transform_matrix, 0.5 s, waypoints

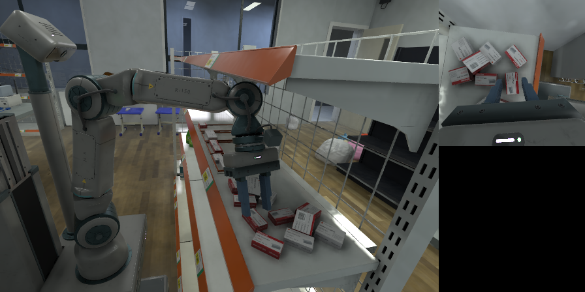R 460 -228 998, 9 -37 -92, -97 -23 0, 42. Base. Camera 290 -560 1280, 22 90 -38, 98 -21 5
matrix: 0.210 -0.974 0.085 0.460 -0.900 -0.227 -0.372 -0.228 0.382 0.001 -0.924 0.998; gripper: 0.042
base: 0.000 0.000 0.000

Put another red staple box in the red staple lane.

matrix: 0.202 -0.976 0.082 0.460 -0.902 -0.218 -0.373 -0.228 0.382 0.001 -0.924 0.973
